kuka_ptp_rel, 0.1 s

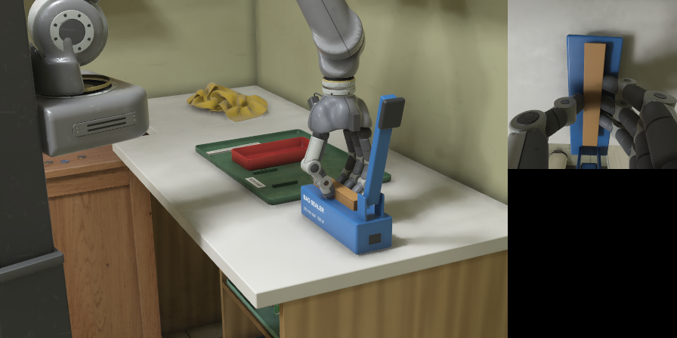R joints 18 36 -13 119 9 31 -36, 466 -225 85, 0 0 -100, 96 -26 0, 18, tips 0 -21 175, 30 19 178, 0 19 178, -30 20 178. Torso joints 879. Camera -497 -1236 590, 57 76 -32, 79 -61 -3

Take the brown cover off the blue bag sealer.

PTP_REL {A1 -0.07, A2 -0.27, A3 -0.09, A4 0.10, A5 -0.13, A6 0.18, A7 0.01}
GRIP(2.5)
